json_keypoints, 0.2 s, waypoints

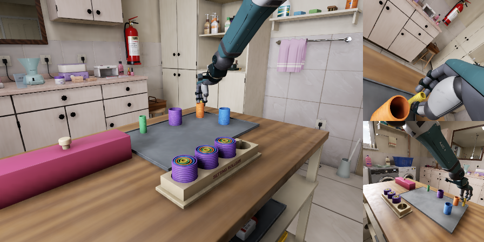R 790 -271 60, 15 -6 -99, 92 -36 16, 17, tips 15 30 124, 24 62 125, 6 62 125. Camera 138 417 274, 72 -62 -30, -66 -75 -2
{"arm": {"points": [772.2, -264.0, 178.7, 772.5, -264.2, 57.3, 806.8, -277.7, 63.1], "thumb": [15.3, 30.1, 124.2], "index": [23.8, 62.4, 125.4], "middle": [6.4, 62.3, 125.2]}}

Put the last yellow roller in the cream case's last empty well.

{"arm": {"points": [772.4, -263.9, 178.1, 776.0, -265.5, 57.3, 803.2, -276.2, 61.9], "thumb": [15.3, 33.5, 124.2], "index": [23.8, 57.5, 125.4], "middle": [6.4, 57.3, 125.2]}}
